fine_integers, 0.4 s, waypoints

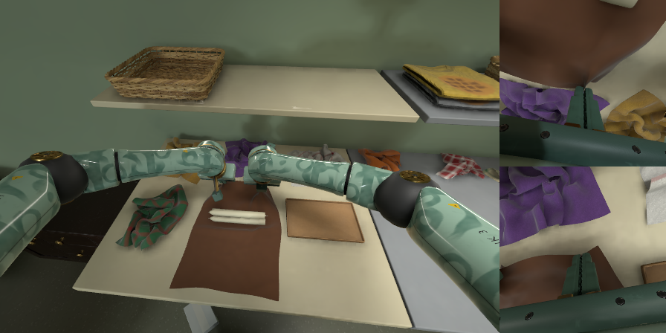R 574 10 867, 42 1 -91, 2 -100 0, 2. L 579 148 869, 42 0 -91, 0 100 -1, 1. Base. Head 6 46. Camera 136 8 1406, 69 7 -72, 10 -100 0
57387,953,86720,-30618,-263,-6729,183,57875,14806,86919,-43,27031,-78,143,0,0,0,981,7999

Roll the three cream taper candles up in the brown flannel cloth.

56065,907,88960,-30614,-263,-6937,61,56471,14781,89186,-46,26913,-75,0,-3,0,-1,985,8005
